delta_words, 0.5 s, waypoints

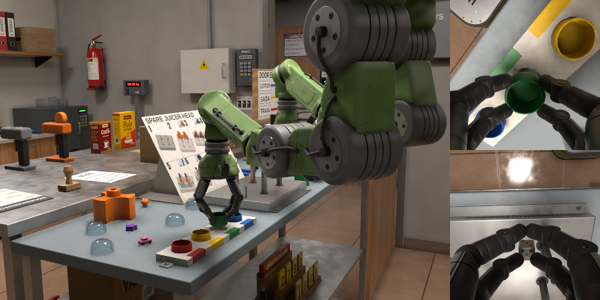R 184 246 1410, -1 100 0, -48 -1 -88, 0, tips 18 -5 146, 18 8 146, -18 13 147, -18 -9 147. L -21 326 1112, 0 100 0, -98 0 -20, 25, tips 19 21 146, 18 -21 145, -18 -21 145, -18 22 146. Base. Camera 1241, 0 15 99, 100 2 0

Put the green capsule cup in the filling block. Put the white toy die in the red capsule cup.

R right 0t500503499i500496498m500492497r500507497 L down 20 tipaway 0 close 4t500500500i500501500m500501500r500499500 B500500500
